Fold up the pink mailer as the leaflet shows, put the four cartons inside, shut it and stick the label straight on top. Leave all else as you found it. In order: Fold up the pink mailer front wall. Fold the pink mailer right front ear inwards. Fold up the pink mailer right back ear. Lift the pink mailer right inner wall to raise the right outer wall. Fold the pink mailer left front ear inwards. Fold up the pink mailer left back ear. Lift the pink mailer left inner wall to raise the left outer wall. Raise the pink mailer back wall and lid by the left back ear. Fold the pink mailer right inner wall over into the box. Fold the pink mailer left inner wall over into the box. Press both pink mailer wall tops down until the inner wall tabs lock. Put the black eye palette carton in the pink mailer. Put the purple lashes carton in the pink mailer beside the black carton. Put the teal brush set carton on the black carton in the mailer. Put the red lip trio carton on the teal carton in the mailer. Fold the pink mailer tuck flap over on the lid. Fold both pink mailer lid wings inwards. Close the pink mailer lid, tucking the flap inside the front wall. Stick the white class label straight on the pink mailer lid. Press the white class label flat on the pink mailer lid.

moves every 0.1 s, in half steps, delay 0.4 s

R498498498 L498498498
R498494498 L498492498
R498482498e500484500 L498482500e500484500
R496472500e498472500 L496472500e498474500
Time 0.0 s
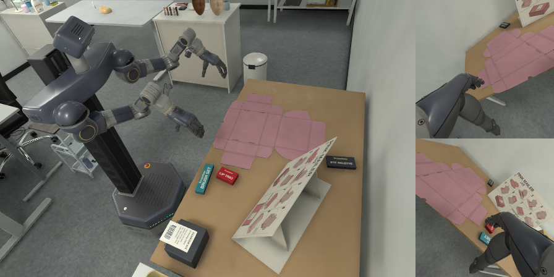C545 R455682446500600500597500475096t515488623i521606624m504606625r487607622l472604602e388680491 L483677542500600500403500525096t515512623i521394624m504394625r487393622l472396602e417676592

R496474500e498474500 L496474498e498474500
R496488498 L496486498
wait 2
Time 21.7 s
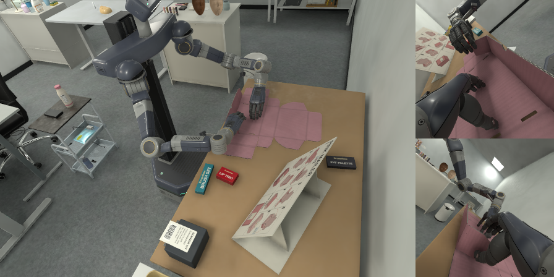C545 R508709478528579554531439573052t516513624i521580625m504580625r488581622l473583609e414693436 L534721512500600499536501593087t515503625i520404626m504398624r488402622l473403606e507690597

R488502523 Lt500495501
R505484483t501502500
R507472460500500500500 Lt500494501
R500470455 Lt501491501i500504500m500506501
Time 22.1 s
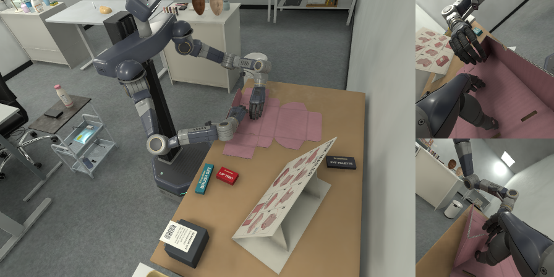C545 R510712491523584549529446579052t514513624i521580625m504580625r488581622l473583609e419692437 L534721512501600499536500593087t515503625i520404626m504398624r488402622l473403606e507690597

R488472455t502500500 Lt500490501
R478474457t501499500e480484481
R480474457498500500500e480480481 Lt500491501
R490474457496502501500e489480484 Lt500493501i500503501
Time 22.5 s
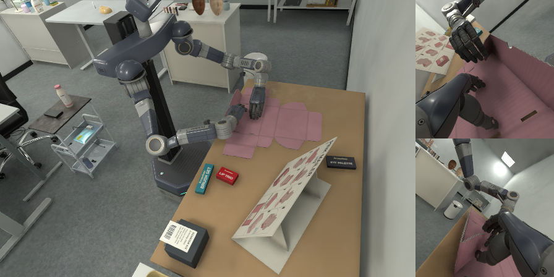C545 R509709490524584549529445579051t514514624i521580625m504580625r488581622l473583609e418691437 L534721512500600499536501593087t515502625i520404626m504398624r488402622l473403606e507690597

R516474452494506503500e510472486 Lt500494501i500502501m500505501
R543472447492508503500e534458486
R540478464494506503500
R520490486 Lt501493501i501503500
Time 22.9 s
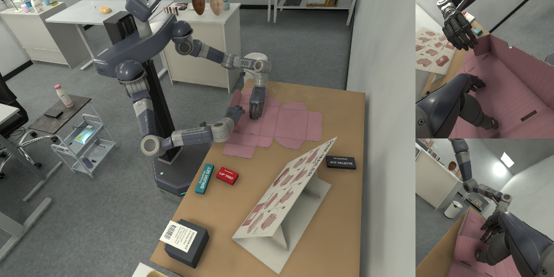C545 R505703480524584549529446579051t515514624i521580625m504580625r488581622l473583609e414688433 L534721512501600499536500593087t515503625i520404626m504397624r488402622l473403606e507690597

Lt500492501m500505501
hold
Rt500498500i500502500m500502500r500501500l500501500 Lt500493501
R505510481489504504500t500490500i500510500m500510500r500510500l500509499 Lt500494501i500502501
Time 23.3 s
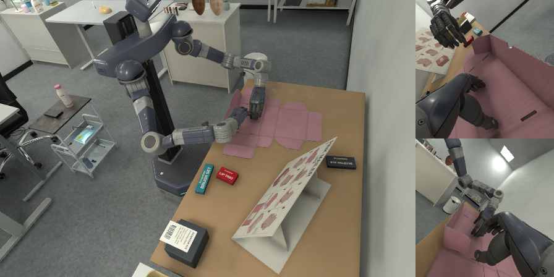C545 R511698470524586544534450580052t515514624i521580625m504580625r488581622l473583609e419681430 L534721512500600499536500593086t515502625i520404626m504398624r488402622l473403606e507690597

R509522452475508509500t500482500i500516500m500518500r500518500l500516496 Lt500495500
R512528435470510512500t500478499i500522499m500522500r500522500l500517493
R512528433468512512500t500484499m500516500l500510495 Lt500494501
R516528434468512514500r500508499l499506497e514454489 Lt500495501
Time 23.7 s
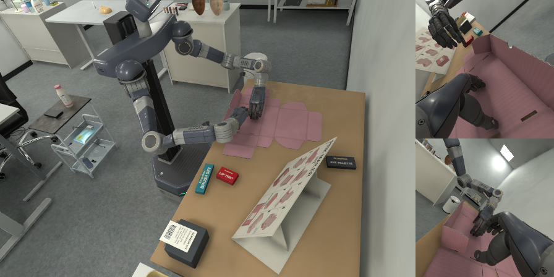C545 R512698469524587543534451580054t515512624i521581625m504581625r488582622l472584609e419681430 L534721512501600499536500593086t515503625i521404626m504398624r488402622l473403606e507690597

R521526435468514514500 Lt500496501i500501500m500504501
R527524438470516514500l499504498
R532526441470516516500t500499500
R536530451472514513500
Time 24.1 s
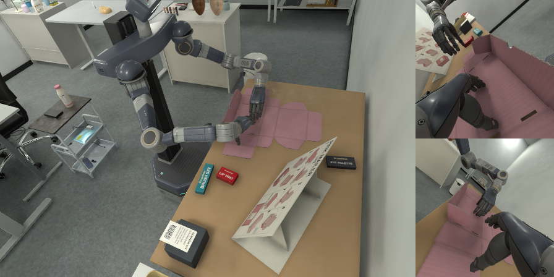C545 R514704454519596520544473586096t515490623i521605624m504605626r487605622l473600605e421674428 L534721512500600499536501593087t515503625i521404626m504398625r488402622l473403606e507690597

R538538463471510507500
R531540478476506500500
R521536492484502499500
R512532500490500500500e507502507
